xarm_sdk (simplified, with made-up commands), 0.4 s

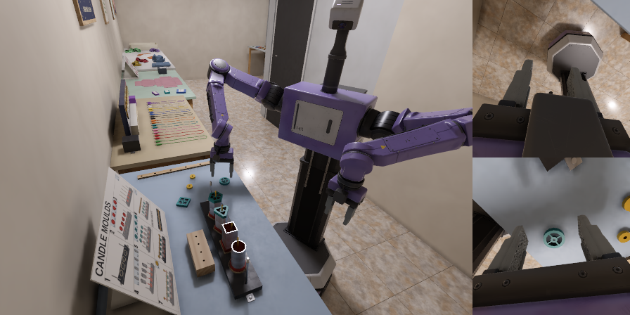R 414 -259 108, 1 0 -100, 64 -77 0, 71. L 399 239 187, 0 0 -100, -10 -99 0, 51. Base. Camera 1024 341 718, -65 -55 -52, -66 75 3
right.set_servo_cartesian([413.8, -258.9, 108.2, 179.8, -0.2, 40.0])
right.set_gripper_position(646)
left.set_servo_cartesian([399.4, 239.2, 186.7, 179.8, 0.1, -5.9])
left.set_gripper_position(465)
base.move(0.0, 0.0, 0.0)

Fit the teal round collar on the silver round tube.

right.set_servo_cartesian([352.0, -301.3, 47.5, 180.1, 0.1, 43.3])
left.set_servo_cartesian([399.2, 239.3, 186.7, 179.8, 0.1, -5.9])
base.move(0.1, 0.0, 0.0)
